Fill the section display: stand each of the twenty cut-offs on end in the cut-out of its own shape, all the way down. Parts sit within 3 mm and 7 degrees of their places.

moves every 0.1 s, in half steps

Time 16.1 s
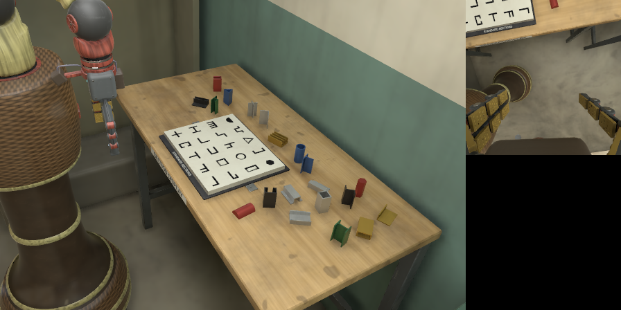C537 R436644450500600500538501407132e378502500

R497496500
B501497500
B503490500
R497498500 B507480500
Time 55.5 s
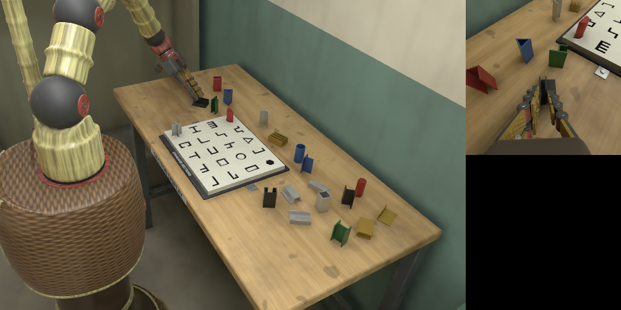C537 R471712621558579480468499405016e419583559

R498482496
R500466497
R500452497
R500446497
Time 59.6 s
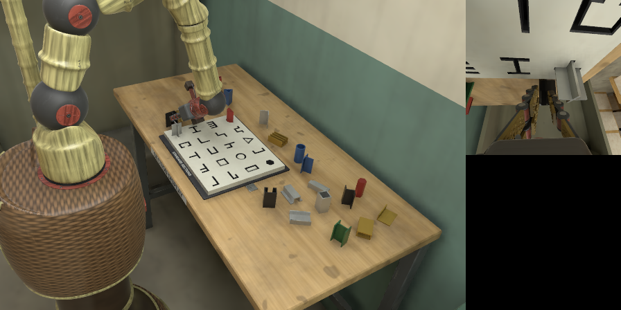C537 R459706572452561563420500439022e462565506

hold
hold
hold
R503490490
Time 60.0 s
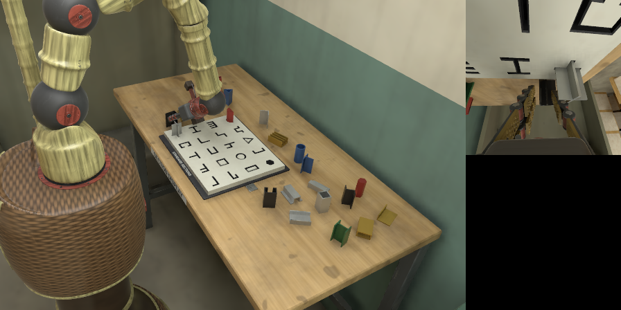C537 R459706572452561563420500439033e462565506

R513476477
R522458466499492492500
R523442465498476480500
R516438480498460468500
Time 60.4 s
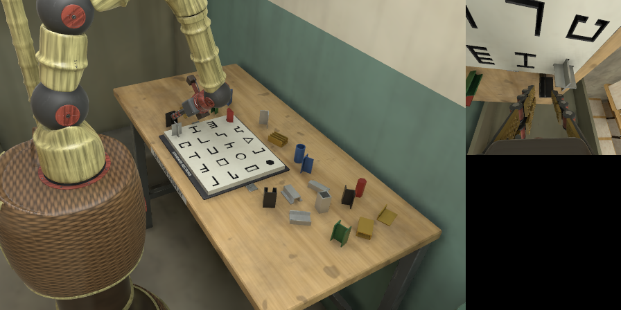C537 R463698566452566558427506432033e460559501

R500446497498448458500
R487458513496440451505
R483468518494438449500
R485476516492438450500
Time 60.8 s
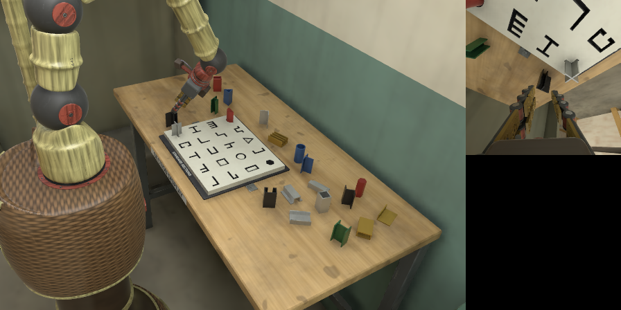C537 R461691569457582537464522409033e447548502

R486484514492438450500
R485488516492436453500
R480492515491436454500
R480494515488436457500
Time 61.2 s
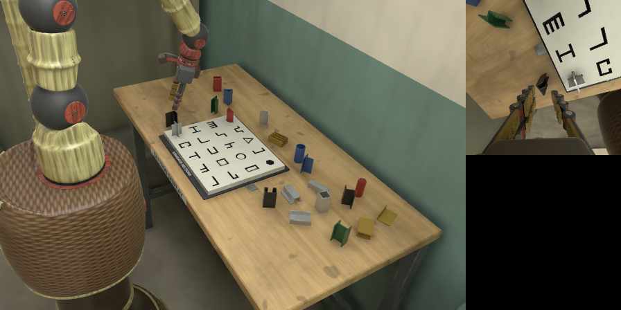C537 R458689572475596516514519403035e436543505

R482498513487436459500
R484500513489438463500
R485504509489444468500
R488510506492458478500
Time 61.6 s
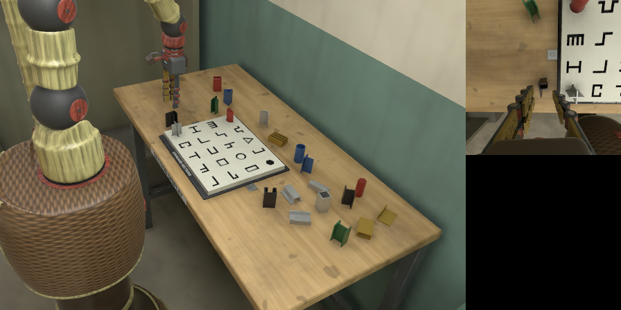C537 R455690575496600501554504416038e427541510

R492520501494476488500
R496522499499490494500
hold
hold
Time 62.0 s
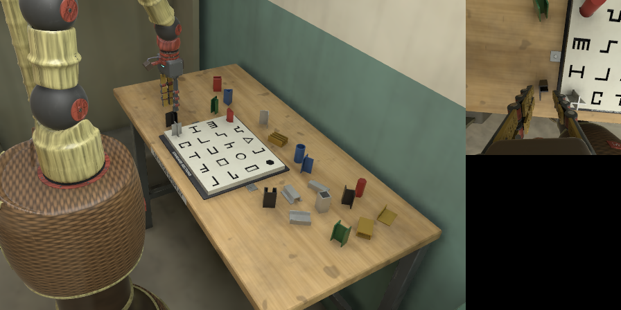C537 R454694576500600500560500420038e426543514

hold
hold
R500514497
R500532497499498502500
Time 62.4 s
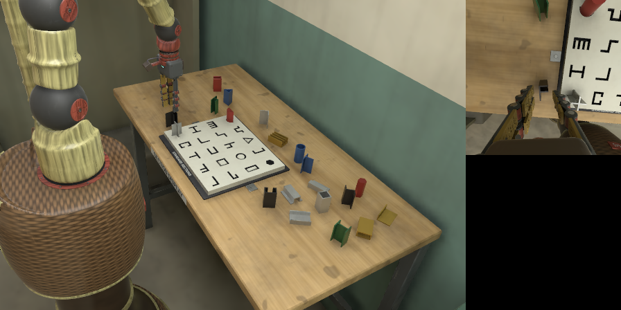C537 R454696576500600500560500420038e426543514

R498546496
R500544497500500500470
R498534496
R498520496
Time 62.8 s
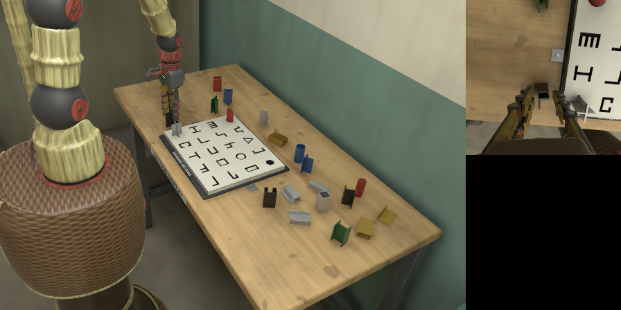C537 R454704576499600499560500420038e429548519

R498508496
hold
hold
R498496499500500500478
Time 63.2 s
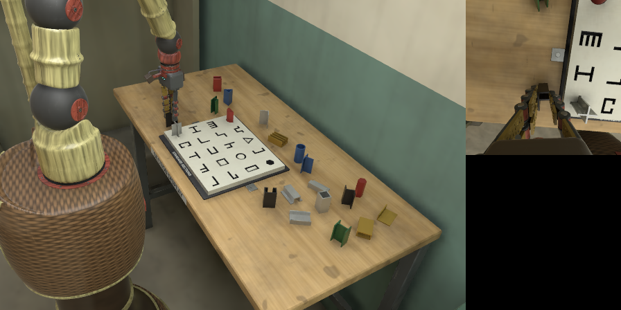C537 R454705575499600500560500420022e429549520

hold
hold
R500486497
R500476497
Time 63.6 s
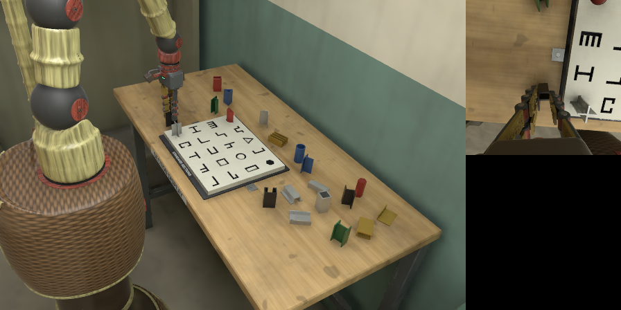C537 R454704576499600500561500420021e429549520

R500460497
R498450496
R500446497
R500454497
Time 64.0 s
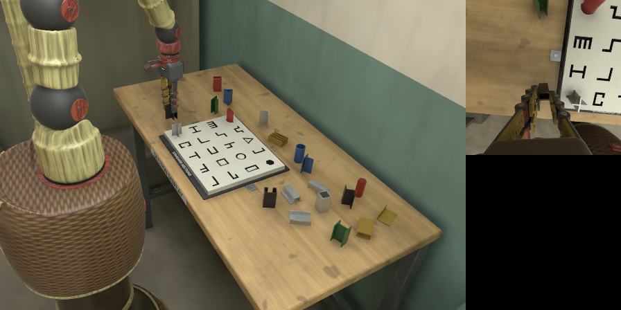C537 R454696575499600500561500420021e427544515

R500472497
hold
hold
hold
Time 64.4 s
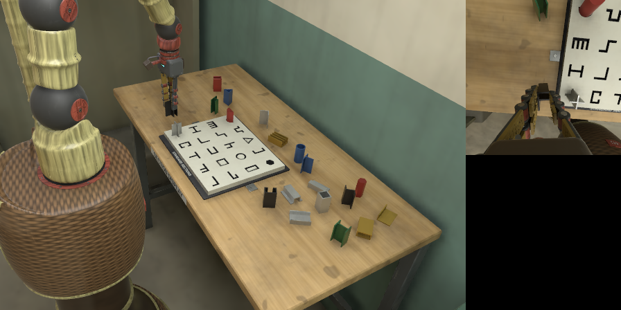C537 R454693576499600500561500420021e426543513

hold
R507480485500510500500
R518466468500524500500
R535454441500546500500
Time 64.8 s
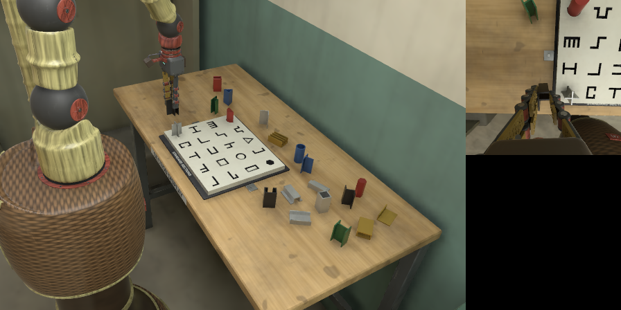C537 R456690572499600500552500414021e426541510

R549456413500566500500
R558464398500578500500
R561476392498582499500
R557488390498584499500
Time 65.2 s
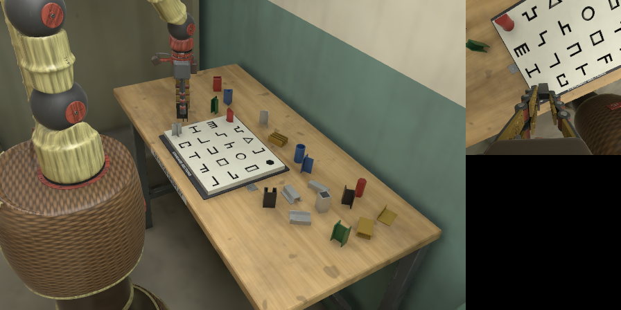C537 R468684552499600501501501400021e427536497

R557494387497584498500
R555500383497584500500
R553504379497584500500
R549510378498584499500
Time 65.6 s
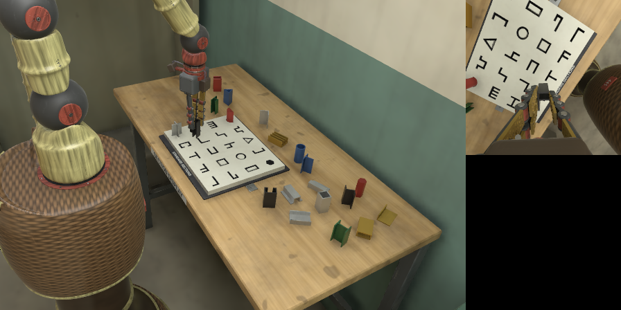C537 R479684529498600502446500416021e429533486

R545518380497580498500
R536528393497572498500
R529538413496558499500
R515542446497536500500
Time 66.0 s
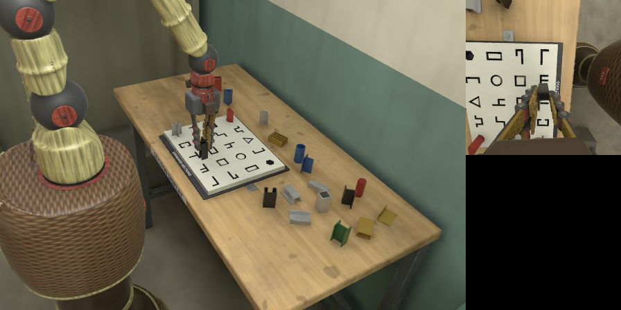C537 R486690510499600501414499448021e433534480

R506542477
R499528494
R497516498500500497500
hold
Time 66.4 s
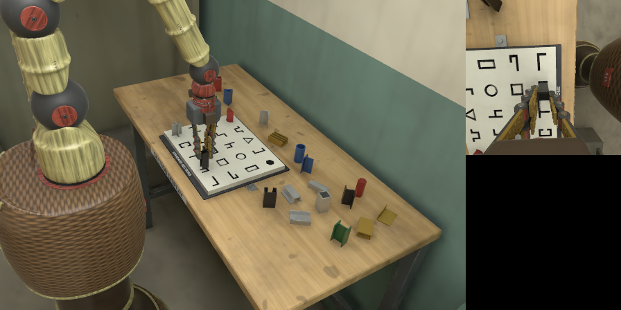C537 R487696509500600500413500451021e438537482

hold
hold
hold
hold
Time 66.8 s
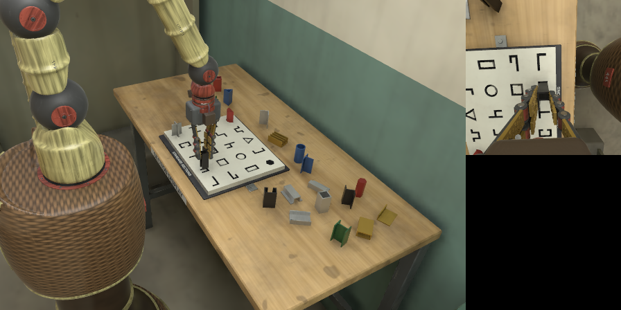C537 R487696508500600501413500451021e438537482

R498498499
R498498499
R497498500
R498498499
hold
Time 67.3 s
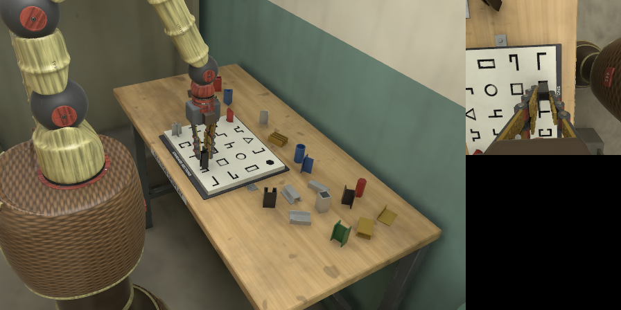C537 R487696509500600501413500451021e438537482

hold
hold
R500500497
R502506497
R501510496
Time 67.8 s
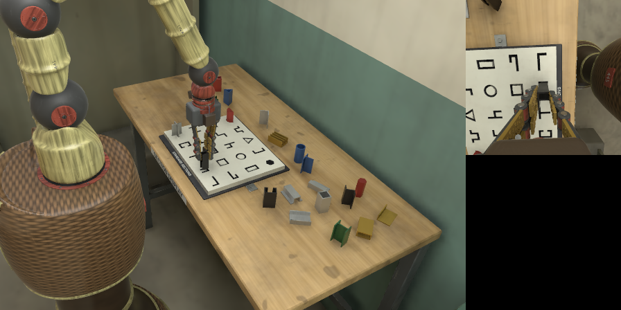C537 R487697509500600501413500451021e438538482

R501512496
R500516497500500500500
R500518497
R498520499
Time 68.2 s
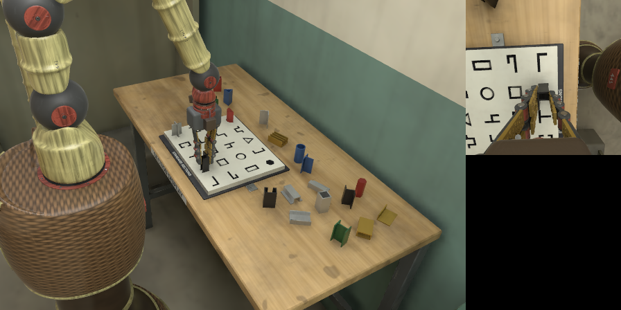C537 R487701509499600500413500451021e441540484

R497518498
R497510498
hold
hold
R500502497
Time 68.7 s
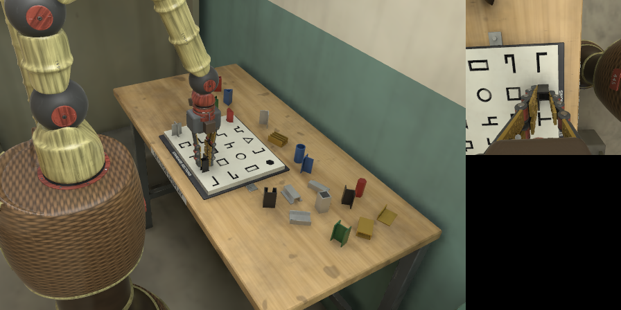C537 R487703509500600500413500451021e443541485

R500504497
hold
hold
R500504497500500500510
hold
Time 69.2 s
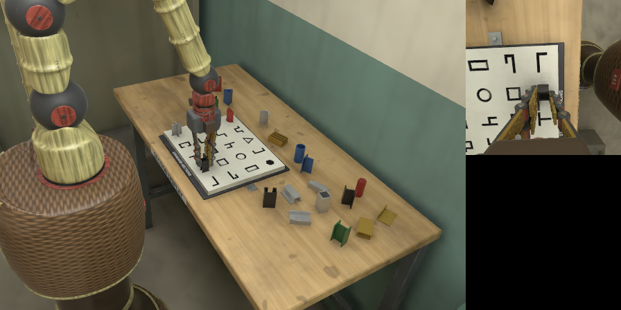C537 R487703509499600500413500451021e443541485

hold
hold
hold
hold
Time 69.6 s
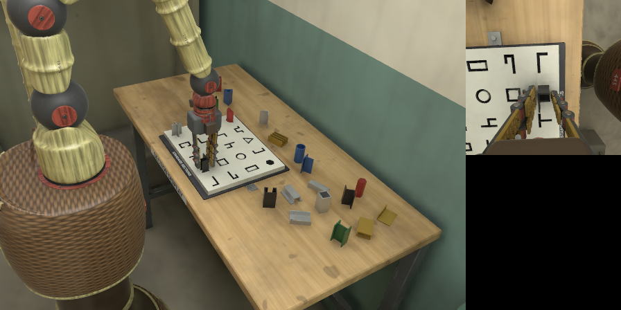C537 R487704509499600500413499451031e444542485

R497482498
R497460498
R509430492502498497500
R525408479505492491500
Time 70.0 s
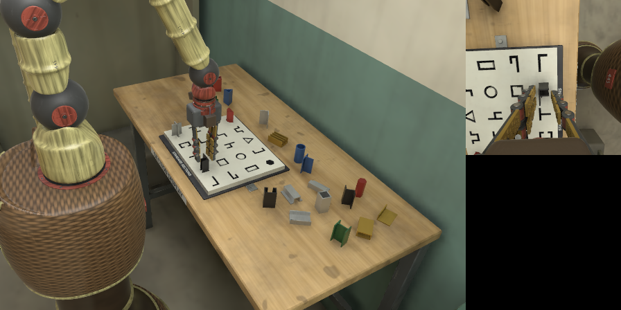C537 R488695508501600501413501450031e439538482

R552408460507484482500
R577430439507474472500
R597460427503466467525
R605480420497460465500
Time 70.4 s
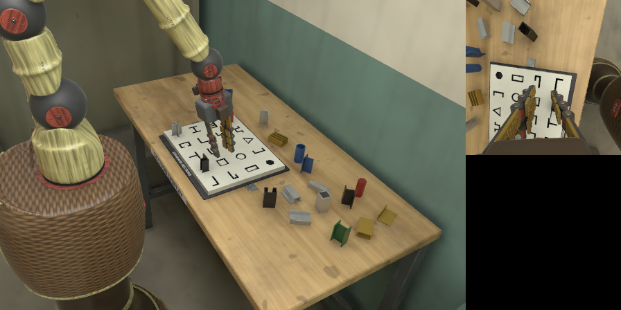C537 R504683496519598508426519435031e429532472

R606490418490456464500
R604496414482454465500
R603502413477452468500
R603510413471450472500
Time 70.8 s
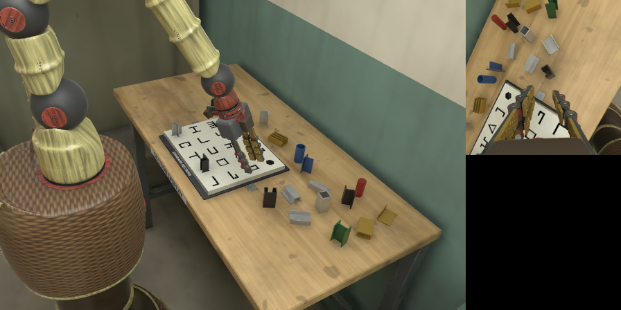C537 R525683480537593506456524414041e434535468

R599522415466452475500
R591538422464454481500
R576556433468460485500
R558568447473470489500
